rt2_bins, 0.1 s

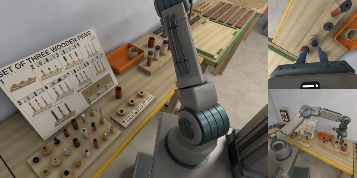R 208 -603 1010, 1 -1 -100, 96 28 0, 40. Base. Camera 217 312 1495, 12 -67 -73, -97 -23 5

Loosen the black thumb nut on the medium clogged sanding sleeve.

0 130 131 128 128 127 111 163 128 128 128
